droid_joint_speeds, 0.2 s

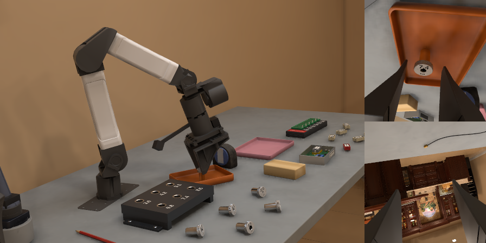R joints -24 -50 148 33 59 -20, 285 -321 120, 80 19 -56, -20 98 5, 75. L joints -41 -9 131 41 89 1, 249 464 43, 23 19 -95, -67 74 -1, 50. Camera 846 -806 488, -44 87 -22, 90 44 -6

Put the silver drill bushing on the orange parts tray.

[0.00, 0.00, 0.00, 0.00, 0.00, 0.00, 0.00, 0.00, -0.12, -0.18, 0.35, 0.00, 0.00, 0.14]
